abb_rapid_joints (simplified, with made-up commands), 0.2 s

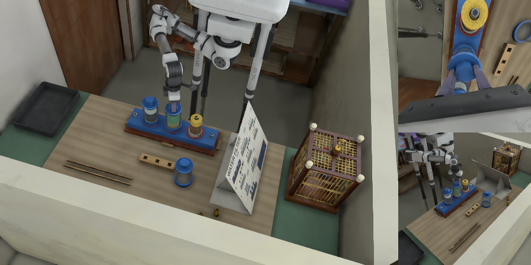R joints 102 104 -77 136 -71 88 -79, 514 -164 228, 1 0 -100, 91 41 1, 41. Torso joints 673. Base. Camera 1520 170 1446, -59 -12 -80, -28 96 7
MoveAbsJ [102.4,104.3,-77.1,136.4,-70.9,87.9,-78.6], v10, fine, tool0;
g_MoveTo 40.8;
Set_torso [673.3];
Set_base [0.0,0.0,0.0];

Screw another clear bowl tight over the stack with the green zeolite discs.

MoveAbsJ [103.1,108.3,-78.7,136.3,-69.1,84.2,-52.0], v80, fine, tool0;
g_MoveTo 35.7;
Set_base [-0.1,-0.2,0.0];
